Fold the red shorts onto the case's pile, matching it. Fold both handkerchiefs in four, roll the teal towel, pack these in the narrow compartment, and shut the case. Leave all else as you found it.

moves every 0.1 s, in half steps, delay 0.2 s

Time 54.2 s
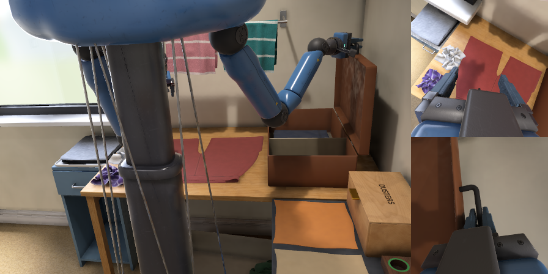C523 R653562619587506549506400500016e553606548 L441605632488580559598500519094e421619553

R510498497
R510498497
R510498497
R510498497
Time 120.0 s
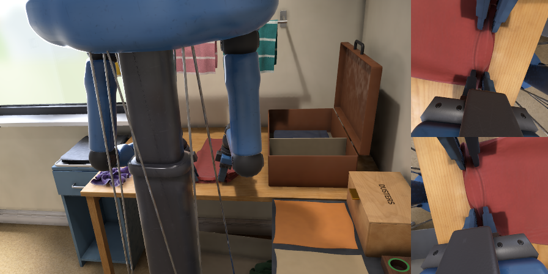C523 R502687581472595510510493599013e523625496 L475687583530595504491507401011e403625522

R502506496497500500494
R501506494497500500494
hold
R502508496497500500495
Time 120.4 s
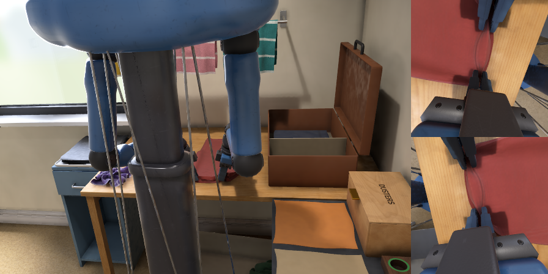C523 R502687581471595509510493599009e523625496 L475687583531595504491507401008e403625522

R502508496497500500495
R502508496499498498495
hold
R502508493
hold
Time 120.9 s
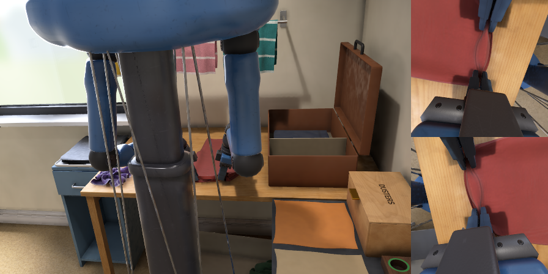C523 R502687581471595510509493599008e523625496 L475687583531595504491507401008e403625522

R502506496496500498500
hold
hold
hold
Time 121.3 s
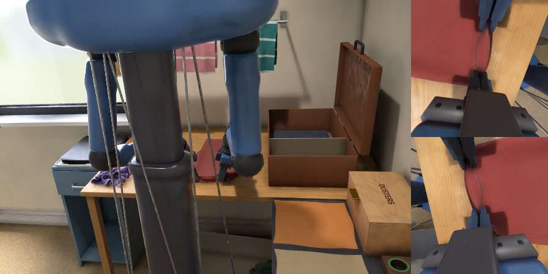C523 R502687581471595509510493599008e523625496 L475687583531595504491507401008e403625522

hold
hold
R502508496
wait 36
R501506494 L499502498498500504500
R501484494 L499482498
R502462496 L499458498
R502448499 L499446498498500501495
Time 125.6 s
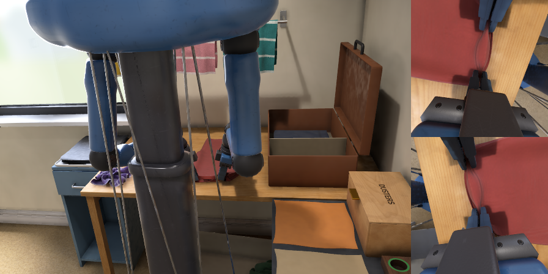C523 R502685581472596509510494599007e523625496 L475685583529596503491506401007e404625522

R502444499 L499444498
R500446497 L500448500502500499500
R500452500501500502500 L498454501
R500454500503498503500 L497456500502500499500
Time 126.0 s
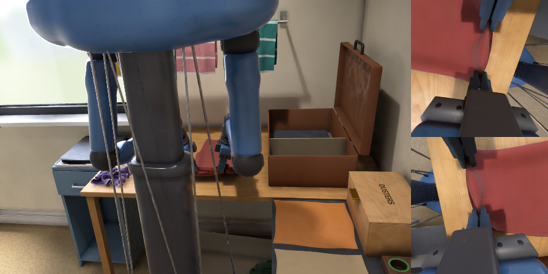C523 R502674580472596508510494599007e523625496 L475673583529596503491506401005e404625522

R500456500503498503500 L500454500503500497500
R502456499 L500454500503502497500
R502454499503500500500 L500456500503502497500
R500454500504500502500 L500456500503500497500
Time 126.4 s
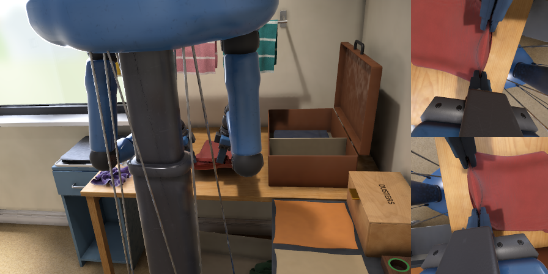C523 R502664580470595510509493599007e523625497 L475663583531595504490508401005e404625522

R500454500504500502500 L498456501503500497500
R501454504507498502500 L500454503506500498500
R501456507510498502500 L501454507510500497500
R502456509510500502500 L499456508510500497500
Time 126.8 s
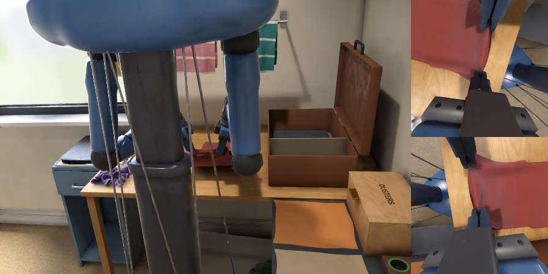C523 R502653581469594514509489599007e523626498 L475653583533594507491511401005e405626523

R501454507510500502500 L501456507510500497500
R501454507510498502500 L502454509510502497500
R501456507510498502500 L500454510510502497500
R502456509511500501500 L499456508509500495500
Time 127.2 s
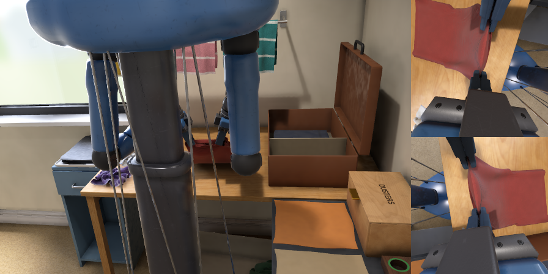C523 R502644582467592520509482598007e522626499 L475643585536592514490519402005e406626524

R502458509511500501500 L501458507509500495500
R501472504 L501474504507500496500
hold
hold
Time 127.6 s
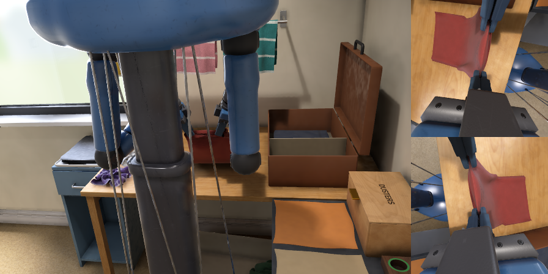C523 R502635584466590526509475596007e522626502 L475635586539590520491525404005e407626526

hold
hold
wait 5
R501496523503498500500 L501496523501500502500
R503494544 L503494544501498502500
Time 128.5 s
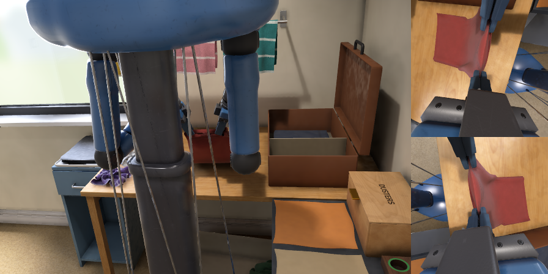C523 R502635584466590526509475596007e522626502 L475635586539590520491525404005e407626526

R505494556502498499500 L503494554503498500500
R505496556502498499500 L505496556504498502500
R503496554 L505496553
R504496551503498497500 L502496550501496502500
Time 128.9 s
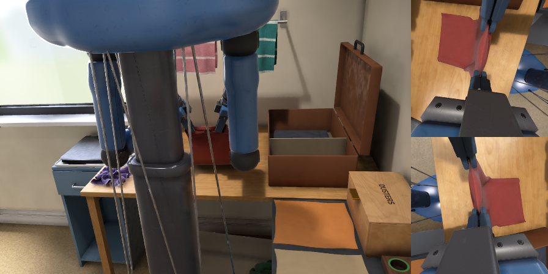C523 R503635594465590527508474596007e522627514 L476634596538590521492526404005e414627532

R502498550 L502500550501496502500
R502500553500500497500 L504502551500498503500
R502504553 L502504553500498503500
R503506554497500497500 L502506556500498503500
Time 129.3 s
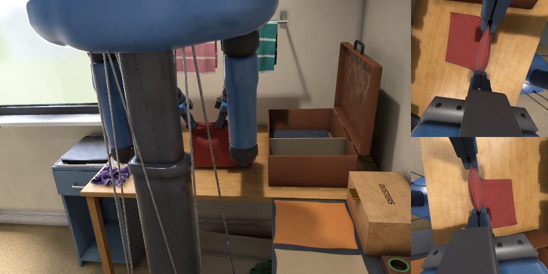C523 R503634605466590527506473596007e522627525 L477634607537590522493526404005e420627541

R503510554496500498500 L503510554498498504500
R503512554496500498500 L502512553495498504500
R503518554495500497500 L502518556495498504500
R503524557495500497500 L502526558495500504500
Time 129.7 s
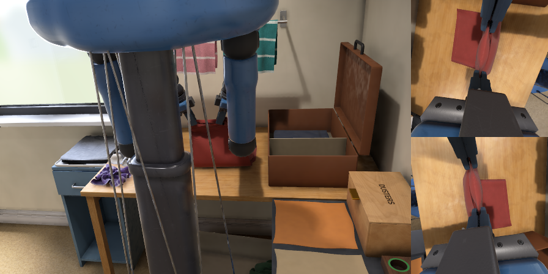C523 R504636617468591524506476597007e522625537 L477636619534592520494524403005e425626550

R503530560493500498500 L502530558494500502500
R504534559492500496500 L503534560493498504500
R504536559493502498500 L504538559493498504500
R504540559493502498500 L504538559494500502500
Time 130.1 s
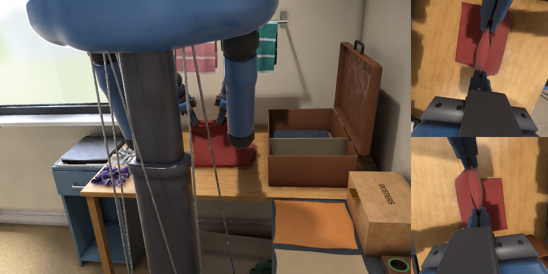C523 R504642630470593519505482598007e522621548 L478642632532593516494519402005e428623560

R504544559 L503542557494500502500
R503548557496500498500 L502548558
R505550556 L502552556498500501500
R505552556497500500500 L503554554498500501500
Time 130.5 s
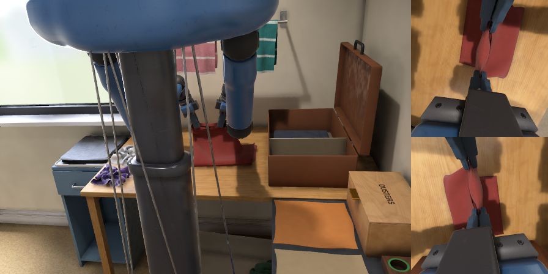C523 R505654645471595514506487599007e522616559 L479653647530595510494513401005e431620570

R505554553 L503554554
R504552551 L502552553
R506550547504500499500 L503548547504498499500
R505546543507500499500 L503546544507498499500
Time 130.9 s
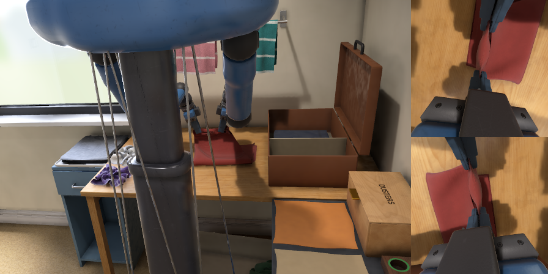C523 R506664656471595512506489599007e523609570 L479664657529595509493511401005e433615579

R503544541510500500500 L502546540508500501500
R503542539510500500500 L503542539510500500500
R504540536509500498500 L502538534510500500500
R502538534507500499500 L501536533510500500500
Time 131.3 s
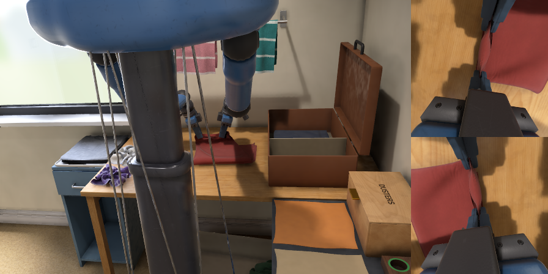C523 R507675665471594517506484599007e523601578 L480675667530595513494515401005e435611586

R502526524507500499500 L500526526
R502510509 L500512510
R500504500
R499500498500500500500
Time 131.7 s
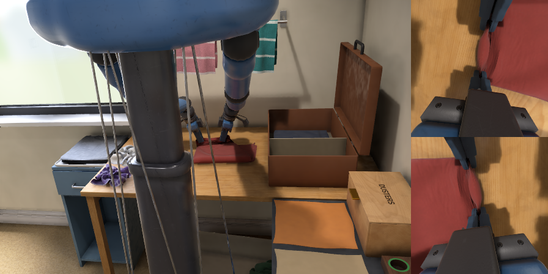C523 R507682672472593522506479598007e523593586 L480682673530594518494520402005e436607590

L500500500
R500500500
hold
hold
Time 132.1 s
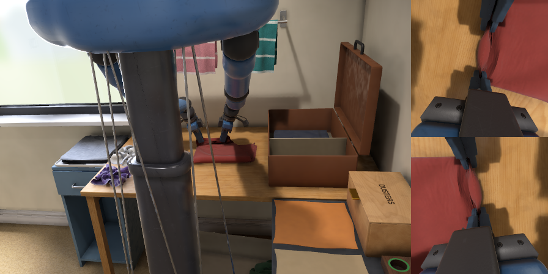C523 R507681671472593522506479598007e523592587 L480681673530594518494521402005e436607590

hold
hold
hold
hold
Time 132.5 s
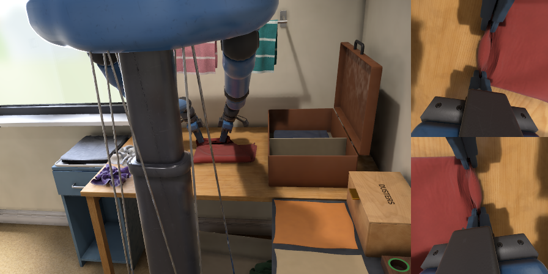C523 R507682672472593522506479598007e523592587 L480682673530594518494520402005e436607590

hold
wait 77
R500500500500500500513 L500500500500500500515
hold
hold
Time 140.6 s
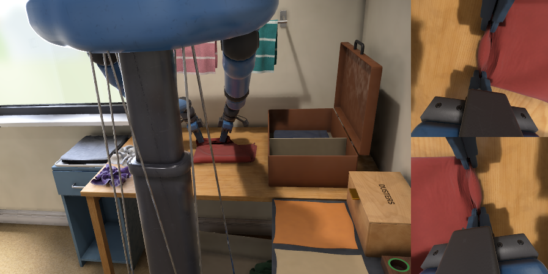C523 R507682671472593521506479598007e523592587 L480682673530594517494520402005e436607590

hold
hold
hold
hold
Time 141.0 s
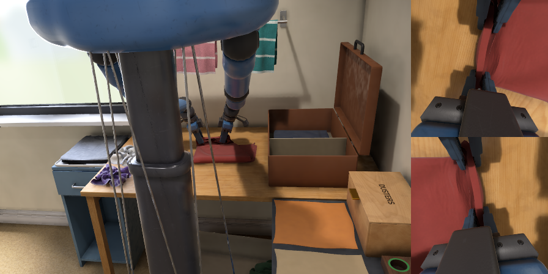C523 R507682672472593522506479598020e523592587 L480682673530594518494520402020e436607590

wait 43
R500500500500500500516 L500500500500500500516
hold
hold
hold
hold
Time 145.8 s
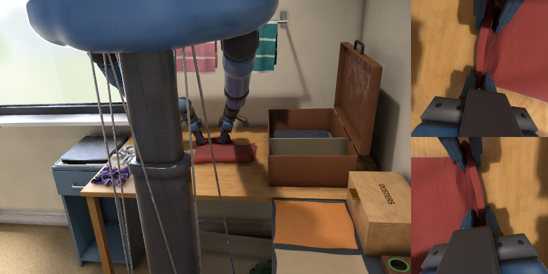C523 R507682672472593522506479598036e523592587 L480682673530594518494520402036e436607590

R503500497503500497500 L499498498504500502500
R507502496506502495500 L500500497508498504500
R510502497508502494500 L500502497509498505500
R509500498509502492500 L502502499509498505500
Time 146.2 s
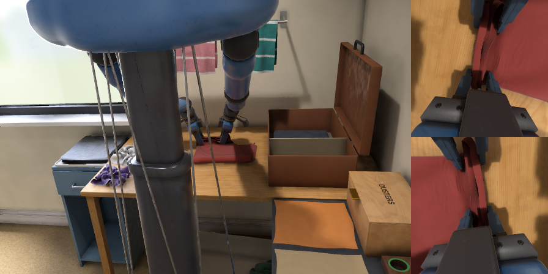C523 R508682671473593524506477597036e523596584 L480682673529594520494523403036e436609588

R507502502511502494500 L500502503511498504500
R504502507512500495500 L499502508513500500500
R503500513512500498500 L502500514514500498500
R502500514513500500500 L502502514513500500500
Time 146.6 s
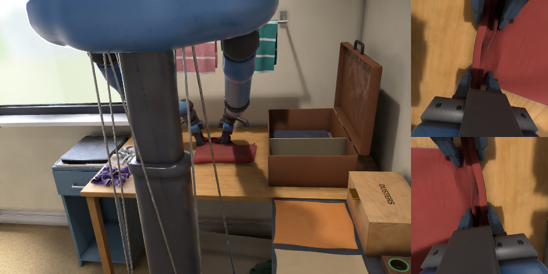C523 R509682672478592531505469595036e522602578 L480682674526592529494531405036e436611585

R502502514513500500500 L502502514513500500500
R502502514514500498500 L500500513513500500500
R502500514514500498500 L502500512513500500500
R500500513513500500500 L502500514514500498500
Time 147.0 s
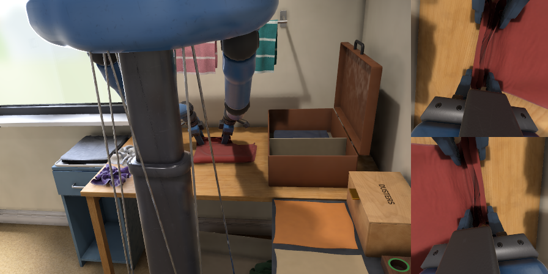C523 R510683675478589540505460592036e522603576 L480683677526589537494540409036e436612583

R500500513513500500500 L500502513514500498500
R500502513513500500500 L500502513513500500500
R500500513513500500500 L500500513512500498500
R502500514513500500500 L502498514512500498500
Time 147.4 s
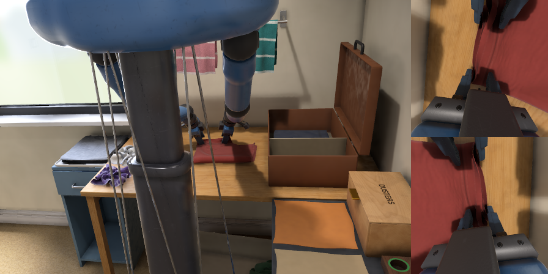C523 R510683678478585549505451587036e522605575 L481683680527584546494549413036e435613581

R502500514512500498500 L500500516513500500500
R502500514512500498500 L500500516513500500500
R502500514513500500500 L500500513512500498500
R502500514513500500500 L500500513512500498500
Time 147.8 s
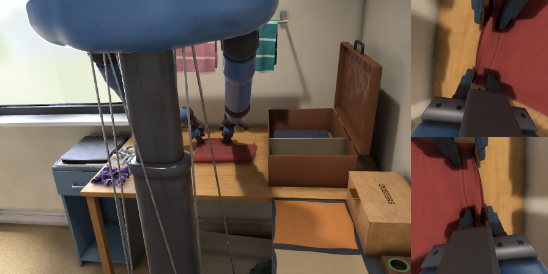C523 R510683682479579557505443582036e522605575 L481683684528579555495558419036e435613581

R500500513512502498500 L502500514513498500500
R500500513512500498500 L502500514513498500500
R500502513513500500500 L502500514512500498500
R500500513508500501500 L500500510507500499500
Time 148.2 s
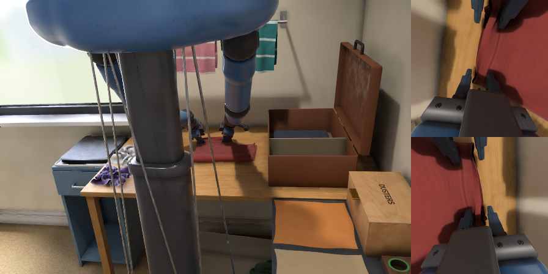C523 R510683684480575563504436577036e522605575 L481683686528574561496564424036e435614581

R499496506 L499496506
R501492502 L500492503
R500490500 L500488503
R500486500499500498500 L500488500
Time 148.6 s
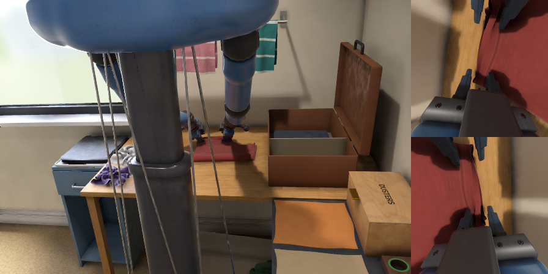C523 R510682686479572566505434575036e522605575 L481682687528572563496567426036e435614580

R499486498497500500500 L500488500497500500500
R500488500 L499488498
R500490500 L500486500
R500488500 L500490500
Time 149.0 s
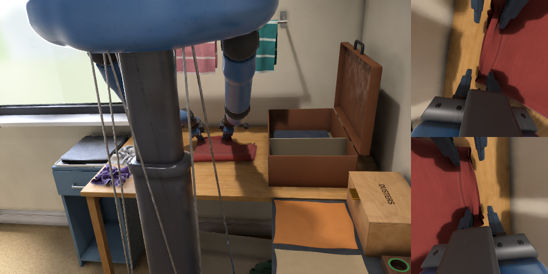C523 R510679686480573565505434575036e522606574 L481679687528573562496566425036e435614580

R499488498497500500500 L500490500498500501500
R500488500 L500488500
R500488500 L502486499
R500488500 L502488499499500498500
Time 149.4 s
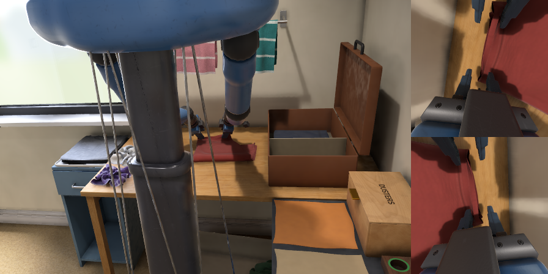C523 R510677686480574564505435576036e522607573 L481677688527574562496565424036e435614580

R500492500 L500492500
R500496500
R500500500498500501500
hold
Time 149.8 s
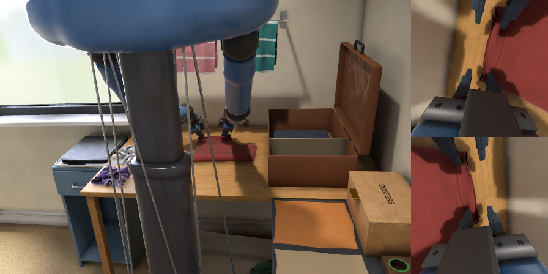C523 R510675686480574564504435576036e522607572 L481675688528574561496565424036e435614580

R500498500
R502496496499500498503 L498498494498500501503
R510488471490502498500 L494490471488500505500
R517478445480502498504 L492480447481500508505
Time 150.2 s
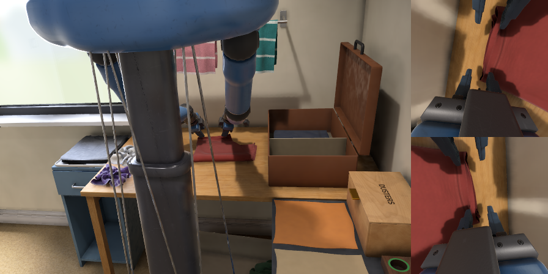C523 R510675686480575563505436577036e522607572 L481675687528574561496564424036e435614579

R520474434477502498500 L493472441478498508500
R519472435477504498500 L491474442478498508500
R520476437477504498500 L491476442478498508500
R520478437477504498505 L491478442476498509504
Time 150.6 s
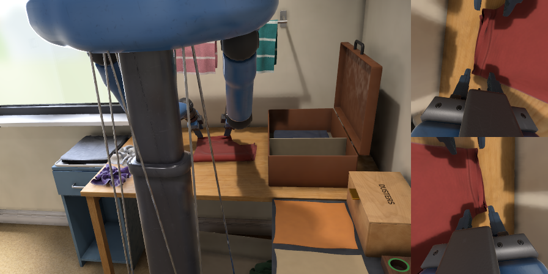C523 R514670672482584552505449586040e523614563 L479670676523584549493552415041e433617574

R520482434476502496500 L493480441478498511500
R521484431476502496504 L493482435479498512504
R522486430479504497500 L494486433480498514500
R521490428481504495503 L494490430482496515504
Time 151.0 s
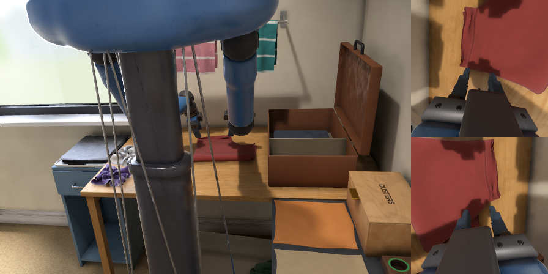C523 R519666658486592537506464593049e524617557 L478666662515592535492536407049e433619570

R520496427481502495500 L494494427483496517500
R520498424479502494504 L494498427484496518503
R520500424479502494500 L497500427483498520500
R521500425482502494504 L496500426483498520504
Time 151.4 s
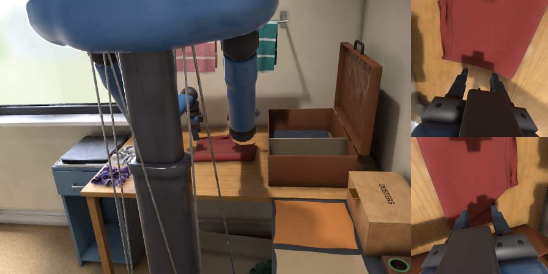C523 R524664642490597524508477597056e525620549 L476664647503597523491523403056e434621566

R523500424482502494500 L496498426484496518500
R519500429482502494500 L497498430486498517500
R511500457489502496500 L498500457490500513500
R503500485 L498500486
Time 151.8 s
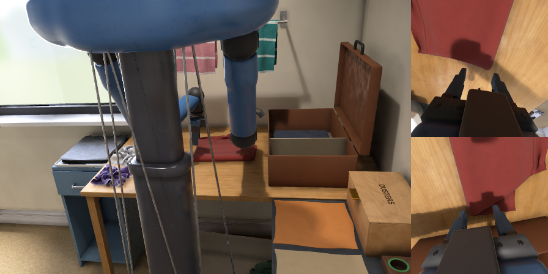C523 R529664626495599511509489599060e525623542 L476664631489599511490510401060e435622561

hold
hold
hold
hold
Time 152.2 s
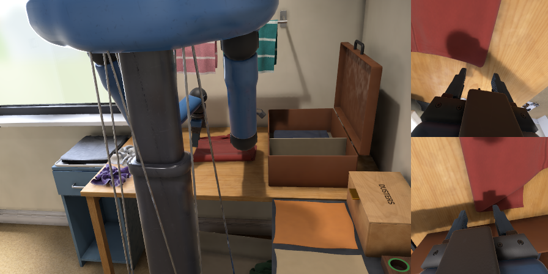C523 R529664624496599509509491599060e525624541 L475664629486599510490508401060e436622561

R503524500 L506524501503498503500
R505550503502502499500 L510548502505498506500
R507560505503502497500 L511556504505500509500
R507558505 L509554505506500511500
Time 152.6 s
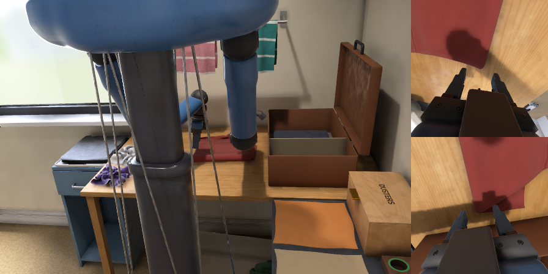C523 R530671624496599510510490599060e525624540 L477671629483598512490510401060e436622561

R507556502504500499500 L508554504505498509500
R505552503 L510550502506498508500
R503532500503500497500 L507530502504500505500
hold
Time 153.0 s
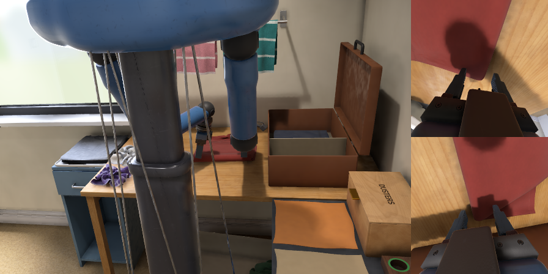C523 R531682625497599512510488599060e525624539 L478682630476596515491513401060e439621562

R499500498
hold
hold
R500500500 L499502498
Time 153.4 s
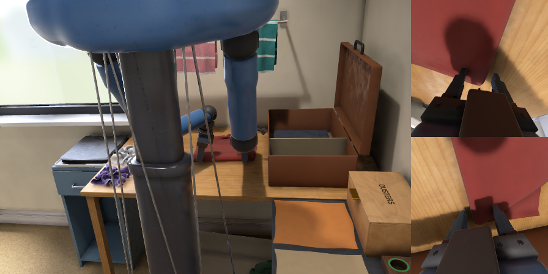C523 R531684625498599513510487599060e525624538 L479683630476596515490513401060e440620562

R500502500 L497504500
L498504501
R498502501 L498504501
hold
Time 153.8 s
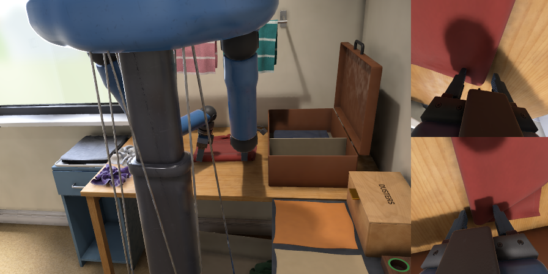C523 R531684625498599513510487599060e525624538 L478683630476596515490513401060e440621562

R500502500 L500502500
L500502500
L500502500
R500502500 L500502500
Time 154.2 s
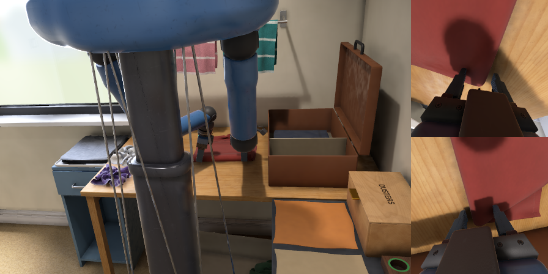C523 R531684625498599513510487599060e525624538 L478684631476596515490513401060e440620562

L500502500
L498502501
R500502500 L498504501
L499504498
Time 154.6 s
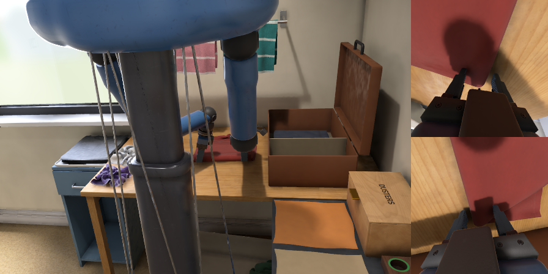C523 R531685625498599513510487599060e525624538 L478685631476596515490513401060e440620562

R500502500 L499504498
hold
L498502501
R500500500
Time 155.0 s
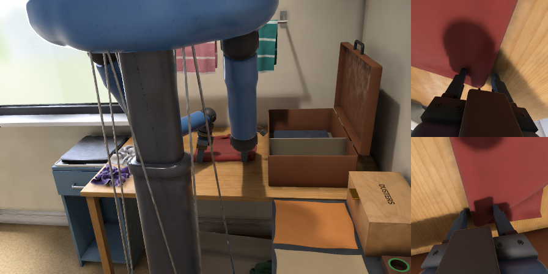C523 R531685625498599513510487599060e525624538 L478686631476596515490513401060e439620562

hold
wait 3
R500502500
L500502500
L500504500
